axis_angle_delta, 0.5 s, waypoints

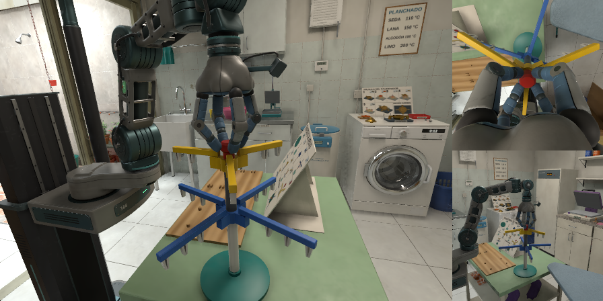R 555 -104 350, 0 0 -100, -80 -60 0, 29, tips 0 -24 156, 24 0 157, 0 24 156, -24 0 156. Base. Camera 676 -520 471, -28 91 -30, 96 28 -5

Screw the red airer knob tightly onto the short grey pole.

position: -0.6 0.3 3.0; rotation: 0.33 -0.48 0.81 0.1; gripper: 5.0; thumb: 0.0 -1.2 0.1; index: 1.2 0.0 0.1; middle: 0.0 1.2 0.1; ring: -1.2 0.0 0.1
base: 0.0 0.0 0.0
